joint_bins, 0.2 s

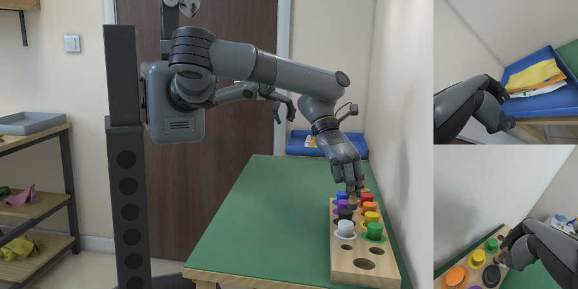R joints 75 128 -88 121 -116 80 -56, 369 -551 885, 22 -10 -97, -23 -97 4, 4, tips 17 36 123, 25 59 124, 6 55 124, -14 43 57. L joints 17 58 -20 128 32 -74 46, 570 244 876, 17 -1 -99, -99 4 -17, 37, tips 17 -20 124, 26 -73 125, 6 -73 125, -15 -73 121. Torso joints 529. Base. Camera -157 -1297 1220, 26 93 -26, 96 -27 -1

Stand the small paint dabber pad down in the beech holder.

133 144 114 126 123 115 117 0 128 128 128 128 128 128 128 128 128 128 128 128 128 128 128 128 128 128 128 98 128 128 128 128 128 128 128 128 128 128 128 128 129 128 128 128
